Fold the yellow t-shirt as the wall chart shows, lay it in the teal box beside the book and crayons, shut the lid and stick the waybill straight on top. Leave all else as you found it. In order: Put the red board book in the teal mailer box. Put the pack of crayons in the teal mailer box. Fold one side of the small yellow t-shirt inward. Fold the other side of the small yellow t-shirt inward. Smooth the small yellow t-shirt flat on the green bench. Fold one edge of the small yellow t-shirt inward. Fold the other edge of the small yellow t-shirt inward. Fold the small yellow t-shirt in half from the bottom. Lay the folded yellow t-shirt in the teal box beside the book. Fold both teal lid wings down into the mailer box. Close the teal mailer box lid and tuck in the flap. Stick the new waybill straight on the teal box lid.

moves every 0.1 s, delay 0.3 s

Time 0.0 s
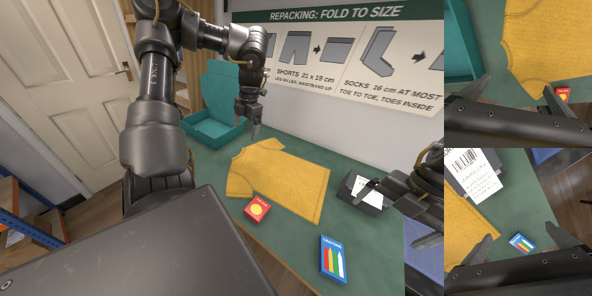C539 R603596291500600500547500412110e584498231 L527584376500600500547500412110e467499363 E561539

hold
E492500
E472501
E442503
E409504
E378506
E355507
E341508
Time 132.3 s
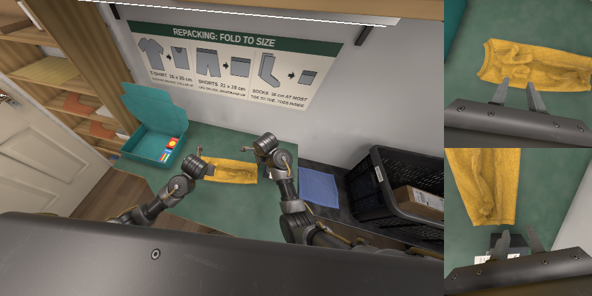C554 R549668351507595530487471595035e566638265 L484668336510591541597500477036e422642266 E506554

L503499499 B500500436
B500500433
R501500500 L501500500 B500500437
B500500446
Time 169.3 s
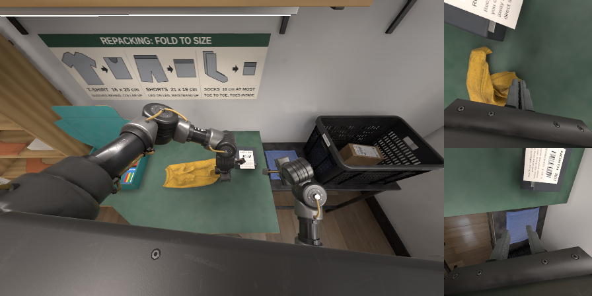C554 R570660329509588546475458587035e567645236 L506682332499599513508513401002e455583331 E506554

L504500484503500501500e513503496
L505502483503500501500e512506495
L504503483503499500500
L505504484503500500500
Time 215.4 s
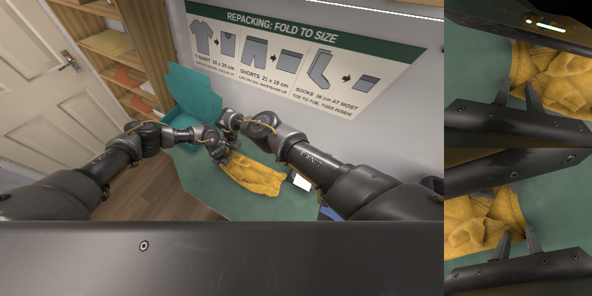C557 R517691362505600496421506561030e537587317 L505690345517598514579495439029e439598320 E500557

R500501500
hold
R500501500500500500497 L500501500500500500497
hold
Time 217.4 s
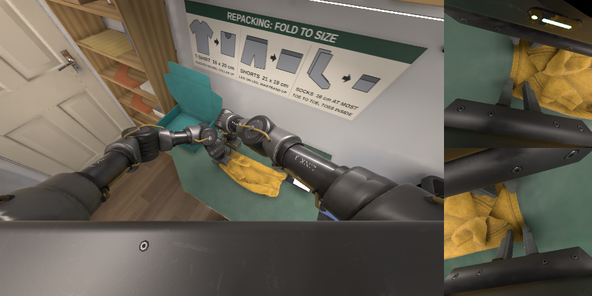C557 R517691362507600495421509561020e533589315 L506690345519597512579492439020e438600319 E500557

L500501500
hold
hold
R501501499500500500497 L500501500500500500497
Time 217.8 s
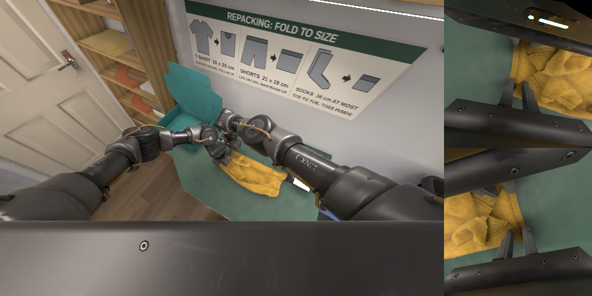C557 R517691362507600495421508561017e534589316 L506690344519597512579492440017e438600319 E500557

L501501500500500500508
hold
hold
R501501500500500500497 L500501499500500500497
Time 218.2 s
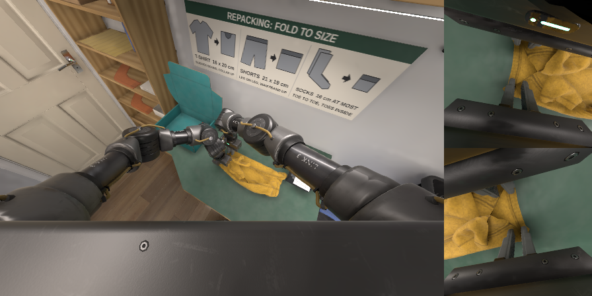C557 R517691362507600495421508561015e535588316 L506690344519597512579492440014e438600319 E500557

R501501499500500500496
L501502499
hold
R501501500500500500494 L500501500500500500494
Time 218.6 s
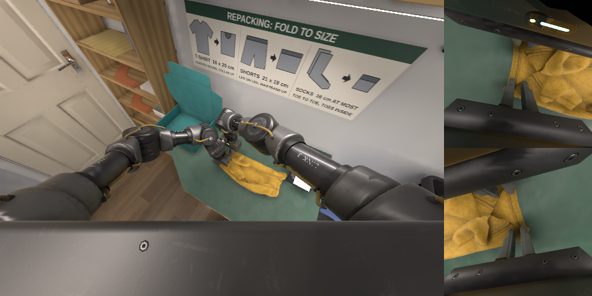C557 R517691362507600495421508561011e535588317 L506690344519597512579492439012e438600319 E500557

R502501499500500500494 L501501499500500500494
R502502499 L501502499500500500495
R503502499 L502502499
R503502499
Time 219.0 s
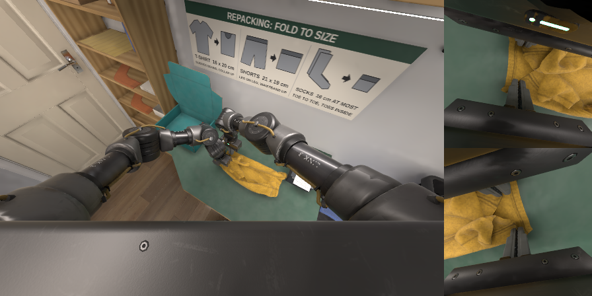C557 R518690362507600495421508561002e536588318 L506690344519597512579492440003e438600319 E500557

L502502499
hold
hold
hold
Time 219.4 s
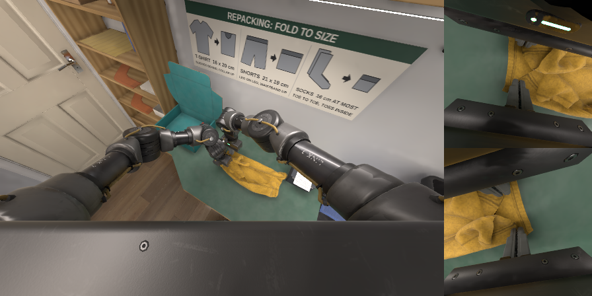C557 R518690361506600495421508560002e538587318 L507690344519597512579492439002e439600318 E500557

R501498499 L500498500
R500494500500500500500 L499493501500500501500
R500490501500500501500 L498490502
R499487502501500502500 L498488501
R498486501 L498488501501500501500
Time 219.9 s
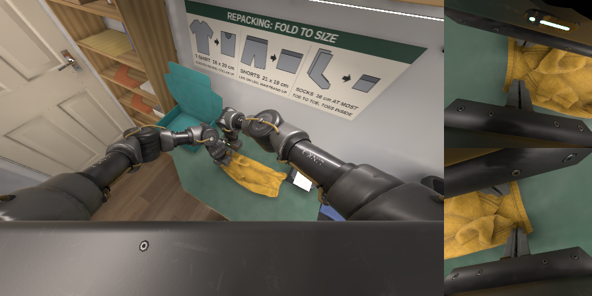C557 R518690361507600495421508561002e539586319 L507690344519597512579492439002e439600318 E500557

R497487500501500501500 L498488501
R498492500501500501500
L499497500
hold
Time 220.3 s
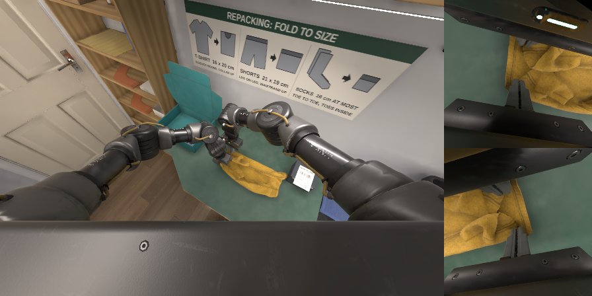C557 R518686361505600496421506561002e544582322 L506686344518598513579494439002e437598319 E500557

hold
hold
R496496500 L496496501
R493491501 L492491502
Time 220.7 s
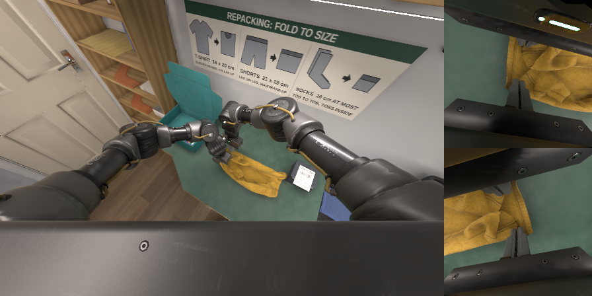C557 R517684361504600497421505561002e546580323 L506684344517598513579494439002e437598320 E500557

R491488502 L489488504500499500500
R492488502500499500500 L490488503
R493488502 L491488503
R494487501500499500500 L493487502
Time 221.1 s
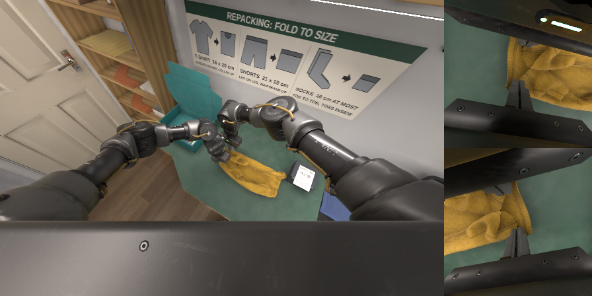C557 R516682362504600497421505561002e546579323 L504682344517598513579494439002e436597320 E500557

R495487500 L495487500500499501500
R496487499500499500500 L496487499
R497486499 L497487499
R498486498500499500500 L498486499500499500500
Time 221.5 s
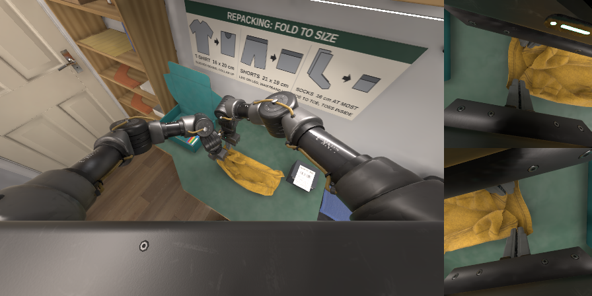C557 R513677362504600497420505560002e544576324 L501677346517598514580494440002e432594322 E500557

R499486498 L499486498
R500486498500499500500 L499486497500499500500
R499485498 L499486497500499500500e498488505
R499485497499499500500 L500485497e498484507
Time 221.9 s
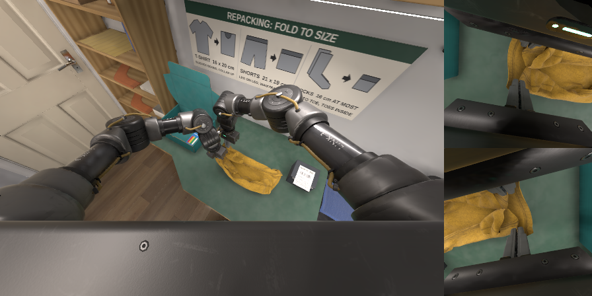C557 R512672362504600497419505559002e546572325 L500672345516598514581495441002e430592323 E500557

R499485497499499500500 L500484498500499500500e499483507
R500485498500499500500 L500485497e500486506
R500484498500499500500 L500484497500498500500e500485506
R500485498500499500500 L500486496e501485506
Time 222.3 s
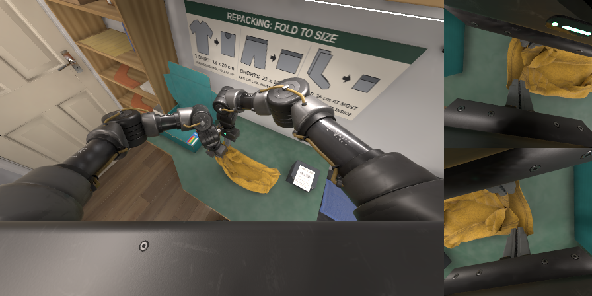C557 R512666361504600497419505558002e548568327 L499667344516598514581495442002e430588324 E500557

R500490498 L501490498
R500496498
hold
L500500500
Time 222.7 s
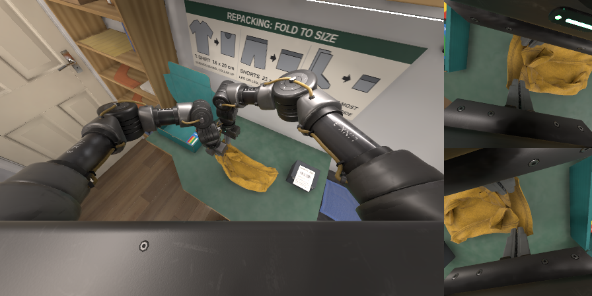C557 R511661360504600497418505557002e550564328 L499661343516598515582495444002e429583327 E500557

hold
hold
hold
hold
hold
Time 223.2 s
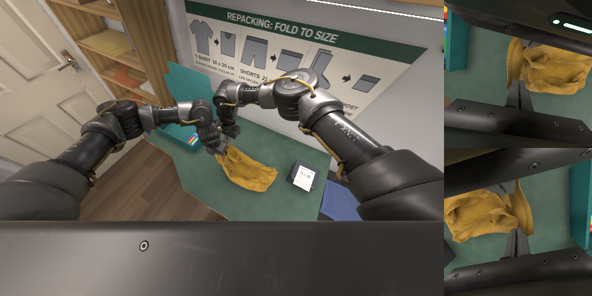C557 R512660360504600497418505557002e551563328 L500660343516598515582495444002e430581327 E500557

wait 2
R507496495500499501500 L508496494500501501500e510491504
R514492490501498501500 L516492489501503502500e521483507
R521490487501497502500 L522490486501504503500e529478508
R522491486 L523491485501504504500e530478507
R521492487500498502500 L521492486501504503500e531479505
R518494487499499502500 L519494487500505503500e529479504
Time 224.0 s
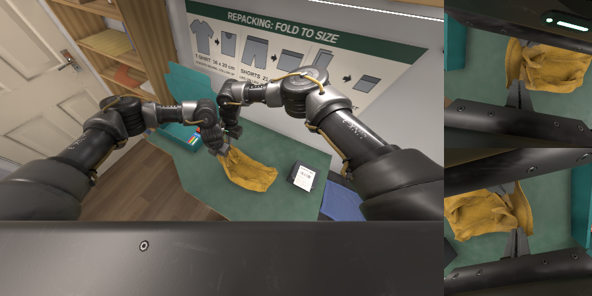C557 R515659358503600498417504555002e556561329 L504659340515598515581496442002e434579328 E500557

R518496488 L518495488500505502500e527486501
R518497488499500502500 L519497488500505502500e525492499
R519497488 L520497488500505502500e523495498
R519498488499500502500 L520497488500505502500e525491498
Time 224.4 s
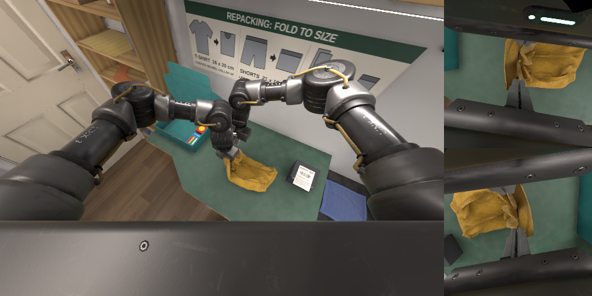C557 R522656353501600498416502554002e569559330 L511656335512598515577500437002e444570330 E500557

R518498488498500502500 L519498488500505502500e526487498
R518498489 L517498489500505502500e525488497
R518499489498500501500 L517499490499505502500
R517500491498500501500 L516499491499505502500
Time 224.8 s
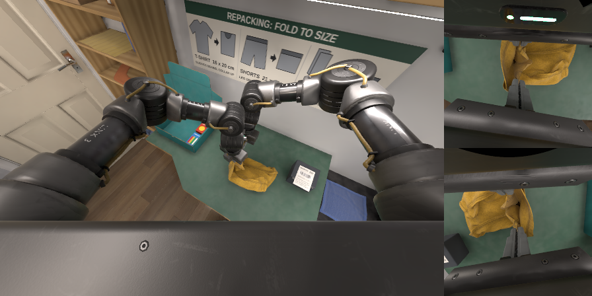C557 R529655348498600497416500554002e579558329 L518655330510598514573502432002e454567330 E500557

R511500494 L511499494
hold
hold
hold
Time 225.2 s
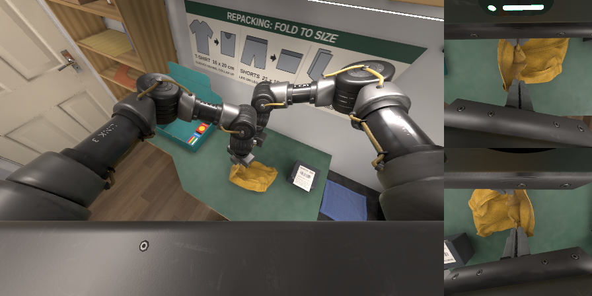C557 R536655344496600495416500554002e589558327 L525655326508599513568504427002e464564328 E500557

L499500500
hold
R500500499
R499500500 L499500500 B500500498
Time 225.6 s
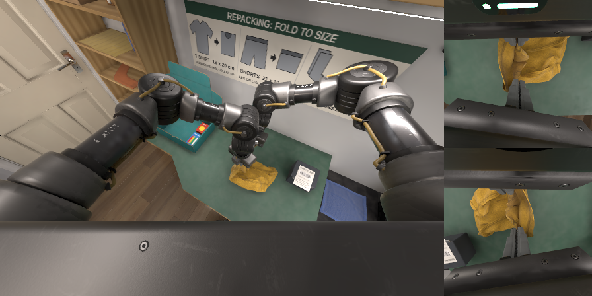C557 R537655344497600494416500554002e589558327 L525654326508599513568504427002e465564327 E500557

R497500500500499500500 L497500500 B500500496
R496500501 L496500500 B500500493
R496500501500499500500 L496500500 B500500490
R495500501500499500500 L496500501500499500500 B500500488
